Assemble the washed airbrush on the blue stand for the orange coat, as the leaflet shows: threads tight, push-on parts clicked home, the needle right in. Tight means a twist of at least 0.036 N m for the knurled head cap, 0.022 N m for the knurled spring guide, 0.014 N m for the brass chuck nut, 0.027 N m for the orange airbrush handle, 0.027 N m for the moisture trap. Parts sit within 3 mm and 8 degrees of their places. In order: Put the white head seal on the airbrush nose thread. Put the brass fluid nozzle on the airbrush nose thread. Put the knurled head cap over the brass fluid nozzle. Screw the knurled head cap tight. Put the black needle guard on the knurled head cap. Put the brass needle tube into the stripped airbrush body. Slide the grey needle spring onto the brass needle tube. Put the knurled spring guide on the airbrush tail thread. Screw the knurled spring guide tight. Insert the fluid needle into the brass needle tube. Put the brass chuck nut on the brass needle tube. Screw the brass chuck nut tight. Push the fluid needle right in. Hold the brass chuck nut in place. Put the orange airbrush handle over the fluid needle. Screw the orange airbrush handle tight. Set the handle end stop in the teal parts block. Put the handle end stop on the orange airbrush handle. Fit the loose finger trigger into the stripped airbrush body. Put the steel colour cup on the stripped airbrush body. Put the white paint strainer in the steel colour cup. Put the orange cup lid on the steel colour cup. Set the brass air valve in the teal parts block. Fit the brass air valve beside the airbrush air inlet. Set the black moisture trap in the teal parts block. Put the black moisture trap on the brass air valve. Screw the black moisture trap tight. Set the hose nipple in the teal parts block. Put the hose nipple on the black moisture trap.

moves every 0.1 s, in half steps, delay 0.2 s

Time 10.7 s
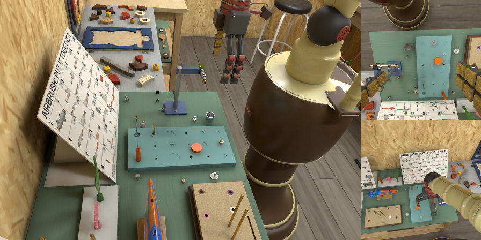C543 R541611429500600500515500401132e620489473

hold
R503494504
hold
hold
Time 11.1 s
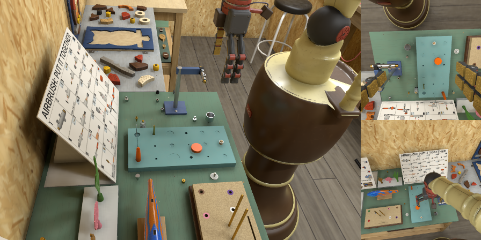C543 R541611429500600500515500401132e621489474

hold
R507516499
R511536492500502500460
R516560485500502500460
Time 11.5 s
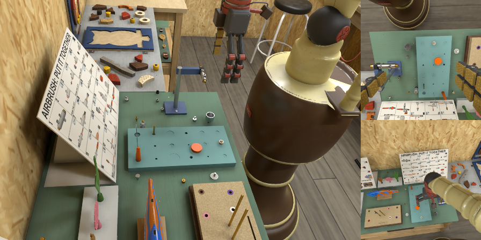C543 R541611429500600500515500401132e621489474

R516572479500502500460
R522586477500504500500
R523592473
R525594474499502502460
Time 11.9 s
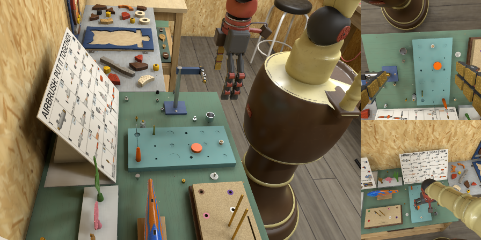C543 R544624426500600501514501401129e616491470

R525592474497502501460
R525588474497502501460
R522582477497502501460
R517572482499502502460
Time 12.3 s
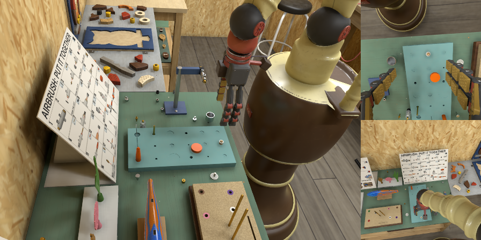C543 R548641420500600501512501401101e606496461

R512562488497504501460
R507550494497502501460
R504538502497500501460
R502520501
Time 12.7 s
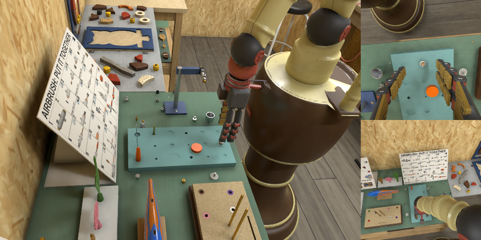C543 R551659416500600501509501400060e598502453

hold
R502496501
hold
hold
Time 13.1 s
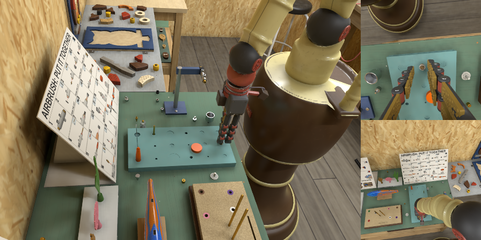C543 R551663416500600500510500400024e595505450

R500508500
R499518497
R501522498
R500518500
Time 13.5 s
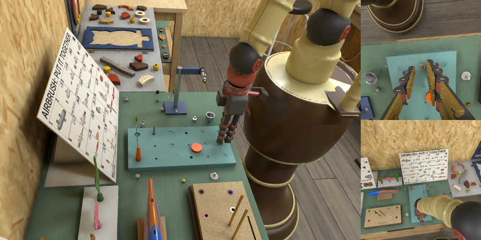C543 R551664415500600500510500400024e595505450

R501510503
R501502503
hold
R502498501500502500486
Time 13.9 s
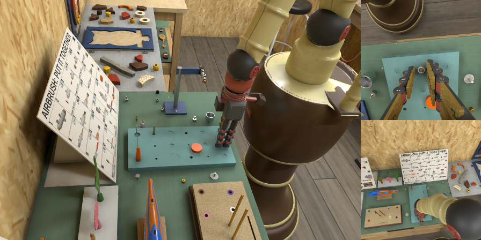C543 R551668415500600500510500400024e592508447

R502498501
R502496501500500500500
hold
hold
hold
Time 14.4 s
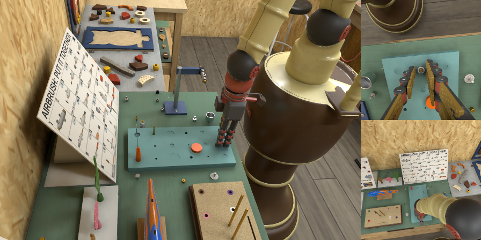C543 R551668415500600500509500400020e592508447

R501498503500500500496
hold
hold
hold
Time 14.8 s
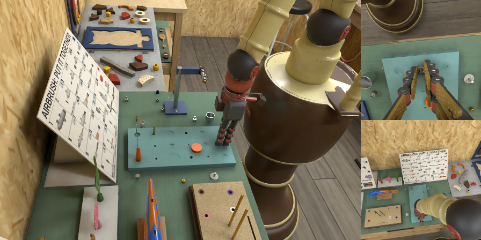C543 R551668415500600500509500400013e592508447

R501480503502500501500
R503464504504498500500
R499456506516496499500
R499464513529496498500
R489470519543496502500
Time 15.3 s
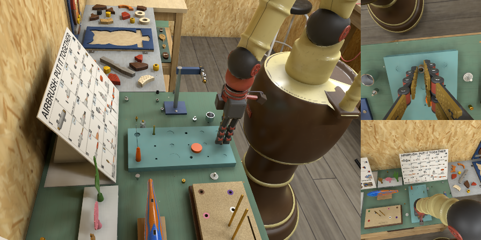C543 R551665415500600501510501400012e594506448

R484470525549496503500
R478468534553496505500
R476466537552496507500
R476464537554496508500
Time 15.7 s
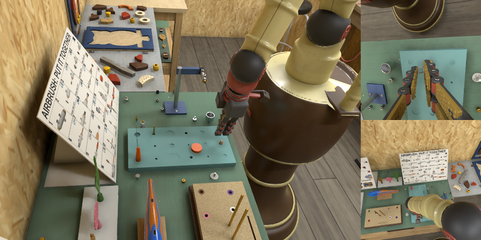C543 R549659418499596526512526404012e594507443

R477462536554498508500
R476462533554498508500
R477462531555498506500
R478462527556496504500
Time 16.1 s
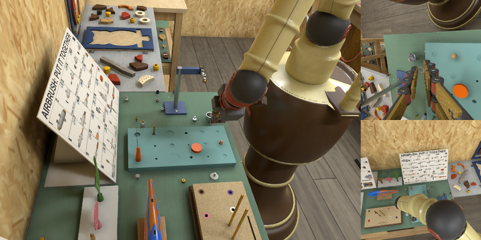C543 R544652425495581558512559420012e591512433

R480462524556496504500
R483462523556496504500
R485464522554496503500
R488468521555496501500
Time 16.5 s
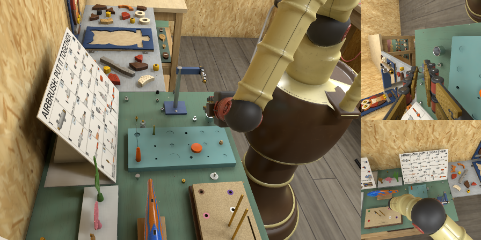C543 R539644430491555583512584446012e586522421

R490474522553496500500
R493482521549494499500
R494486522543494498500
R498492528529496498500
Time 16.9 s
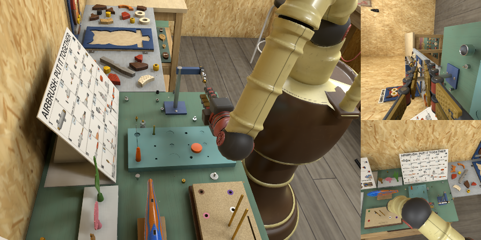C543 R536638434489521597511597480012e580535412

R498494532515498500500
R500496524
hold
hold
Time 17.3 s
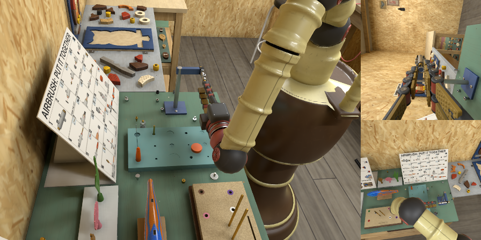C543 R535637438486500599512599501012e576544409

hold
hold
R502498505
R505498509
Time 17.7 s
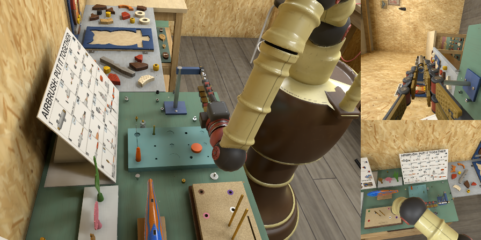C543 R535637439486500599512599502012e576544409

R504496511
R503496512
R501496512
R501498512
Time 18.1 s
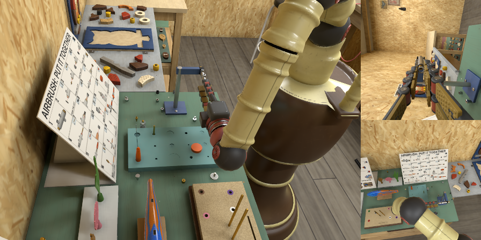C543 R535637440486500599512599502012e576543409

R500498509
R500498509
R501496507
R502496510
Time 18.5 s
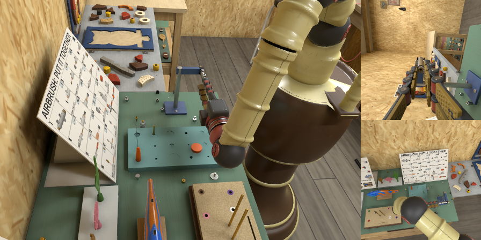C543 R535637442486500599512599502012e575543410

R501498512
R499498511
R501498507
R503498499
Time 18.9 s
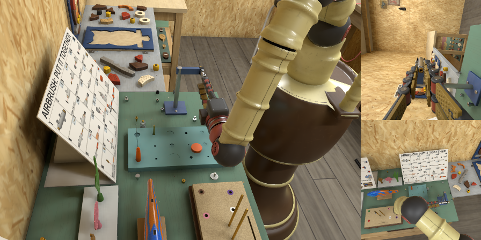C543 R534637443486500599512599502012e575543411

hold
hold
hold
hold
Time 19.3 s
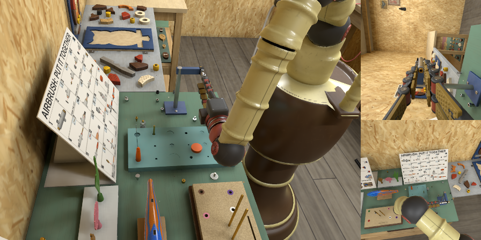C543 R534637443486500599512599502012e575543411

hold
R501498503500500500515
R501498503500500500510
hold
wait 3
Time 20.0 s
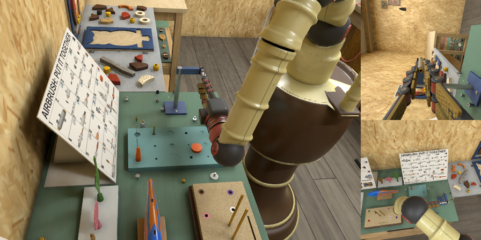C543 R534637443486500599512599502013e575543411

R504496502
hold
hold
hold
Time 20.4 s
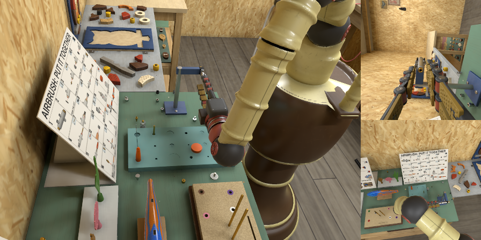C543 R534637443486500599512599502023e575543411

hold
hold
hold
hold
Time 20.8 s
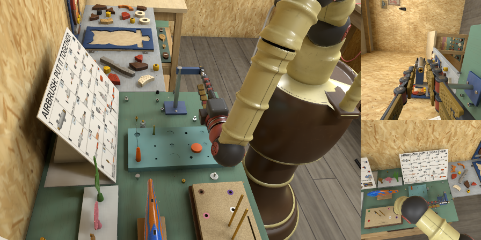C543 R534637443486500599512599502023e575543411

hold
hold
hold
R501498489494498504500
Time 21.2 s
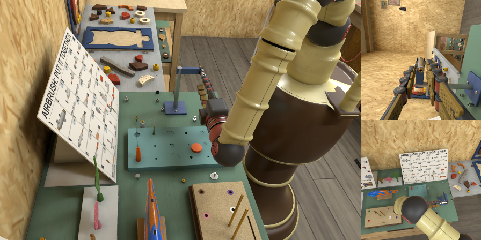C543 R534637443486500599512599502023e575543411

R496500476486496507496
R479504470473498511500
R460510477462502515500
R441516485452508517507
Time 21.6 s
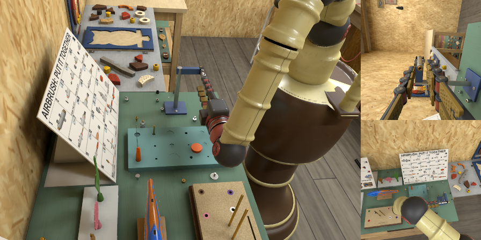C543 R534637441485504599510599498023e576542410

R431520492449512516500
R427522497447514515500
R428524502445516514500
R431524505446516512500
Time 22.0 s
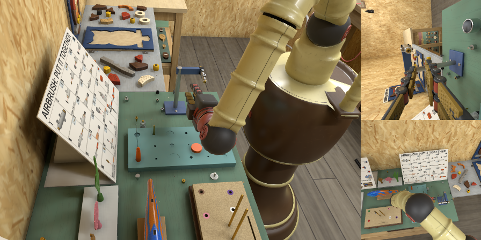C543 R523641437488531594499595469019e575534417

R434524509447518510500
R435526512448520511500
R437524512448520511500
R439524513447520510500
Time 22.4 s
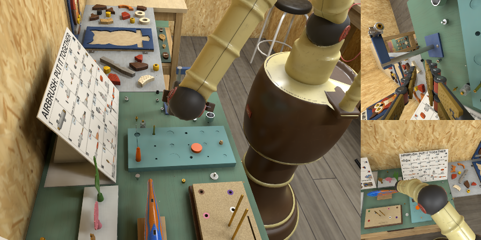C543 R508646437494562578485577438019e570528429

R441522512447522510500
R441524512448524511500
R445524510448524511500
R446526506448524511500
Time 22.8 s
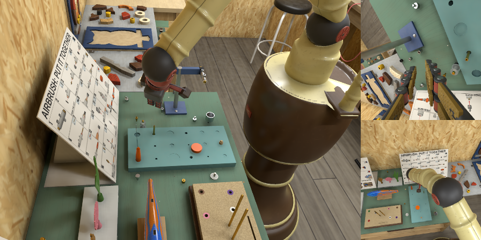C543 R495652439500585552470549419019e565523442

R449524505449524509500
R455528501455524506500
R464530496461522504500
R480534495475514502500
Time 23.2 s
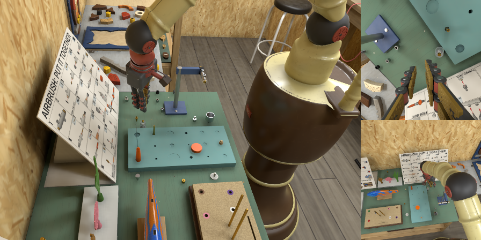C543 R484658441500598520453517414019e560522454

R495534497487506500500
R503524499
R504508502498500499500
hold
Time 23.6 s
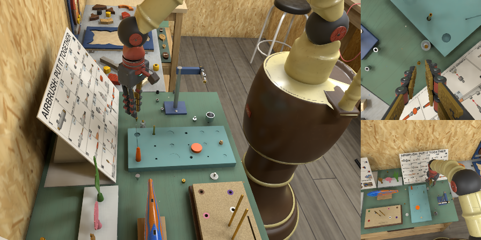C543 R478665440500600501443501418019e555526459

hold
hold
R506508507
R506518511
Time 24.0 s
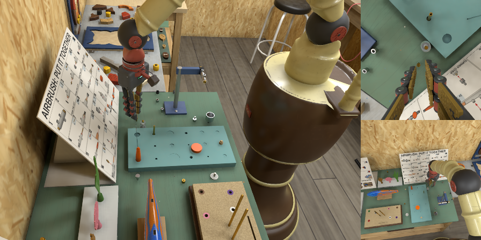C543 R478666440500600501443501418019e555527459

R506524511
R502518505
R502510501
R502500501499500502500
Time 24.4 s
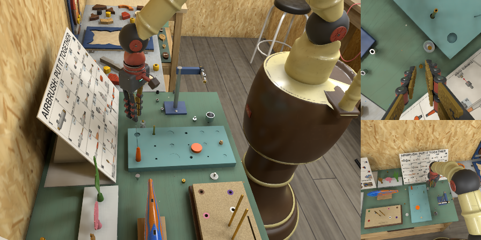C543 R479670441501600501443501418019e553529460

hold
hold
hold
hold
